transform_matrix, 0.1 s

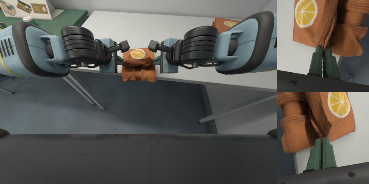R 547 -81 869, 60 31 -74, 78 0 63, 2. L 549 80 866, 59 -30 -75, -78 1 -62, 4. Base. Head 0 60. Camera 217 0 1167, 50 0 -87, 0 -100 0
right matrix: -0.192 0.779 0.596 0.547 0.952 0.001 0.306 -0.081 0.238 0.626 -0.742 0.869; gripper: 0.002
left matrix: -0.189 -0.783 0.592 0.549 -0.955 0.005 -0.297 0.080 0.230 -0.622 -0.749 0.866; gripper: 0.004
base: 0.000 0.000 0.000
head: 0.000 1.052

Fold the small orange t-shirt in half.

right matrix: -0.211 0.728 0.653 0.540 0.950 -0.005 0.312 -0.082 0.231 0.686 -0.690 0.860
left matrix: -0.217 -0.726 0.653 0.542 -0.951 0.006 -0.309 0.080 0.220 -0.688 -0.692 0.857; gripper: 0.003
